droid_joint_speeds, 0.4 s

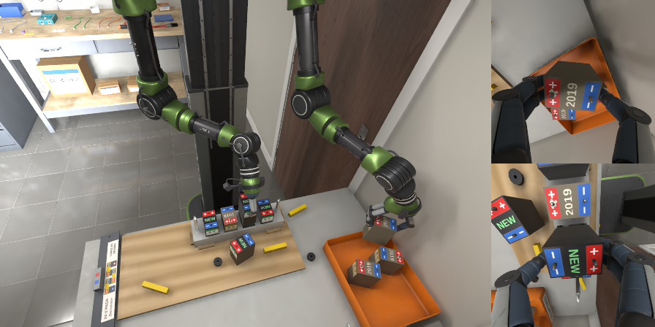R joints -45 -9 100 -31 -65 -128, 382 8 158, 0 -1 -100, -100 0 0, 63, tips 0 -39 145, 12 41 147, -12 41 147. L joints 17 15 77 -26 -61 -136, 577 417 177, 0 -1 -100, 58 81 -1, 63, tips 0 38 145, 12 -41 147, -12 -41 147. Torso joints 844. Base. Camera 852 -163 901, -65 21 -73, 27 96 4

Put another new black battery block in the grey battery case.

[0.00, -0.01, 0.01, 0.00, 0.00, 0.00, 0.62, 0.000, 0.000, 0.000, 0.000, 0.000, 0.000, 0.000, 0.000, 0.000, 0.03, 0.25, -0.84, -0.30, 0.43, 0.53, 0.62, 0.000, 0.000, 0.000, 0.000, 0.000, 0.000, 0.000, 0.000, 0.000, 0.000, 0.000, 0.000, 0.000]
